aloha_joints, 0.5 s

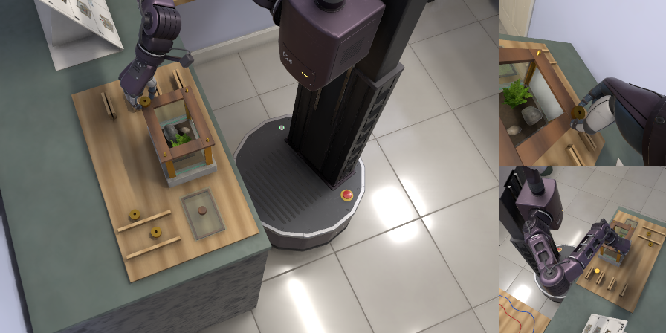R joints 120 56 -109 128 72 -70 71, 459 -148 1038, 0 0 -100, 99 10 0, 15, tips 12 19 105, 13 55 106, 5 38 58, -8 35 52, -18 34 47. Torso joints 633. Base. Camera 697 476 2066, -28 -31 -91, -77 64 2
[2.090, 0.973, -1.905, 2.238, 1.252, -1.221, 1.238, 0.19, 0.012, 0.019, 0.105, 0.013, 0.055, 0.106, 0.005, 0.038, 0.058, -0.008, 0.035, 0.052, -0.018, 0.034, 0.047, 0.633, 0.000, 0.000, 0.000]

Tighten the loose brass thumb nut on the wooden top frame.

[2.090, 0.973, -1.905, 2.238, 1.252, -1.221, 1.238, 0.08, -0.001, 0.025, 0.105, 0.027, 0.049, 0.106, 0.005, 0.038, 0.058, -0.008, 0.035, 0.051, -0.018, 0.034, 0.047, 0.633, 0.000, 0.000, 0.000]
